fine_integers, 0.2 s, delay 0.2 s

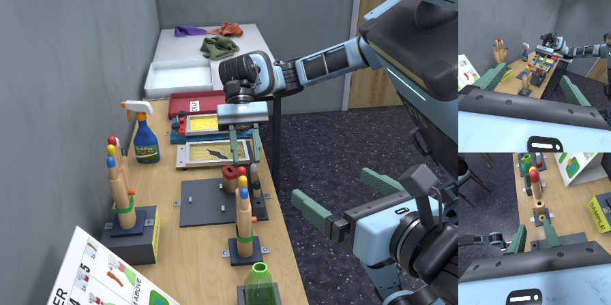R 506 -2 172, 0 75 -67, 100 0 0, 35. L 414 308 305, 40 -91 -8, -91 -40 -6, 110. Base. Camera 574 744 636, -4 -86 -51, -100 7 -5
50593,-247,17189,-17238,-17211,-7667,3478,41355,30778,30510,15624,-10882,15003,11000,0,0,0

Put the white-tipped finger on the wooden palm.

48668,-8019,12605,-17286,-17296,-7535,3478,41355,30776,30511,15626,-10882,15002,11000,-10,-1,0
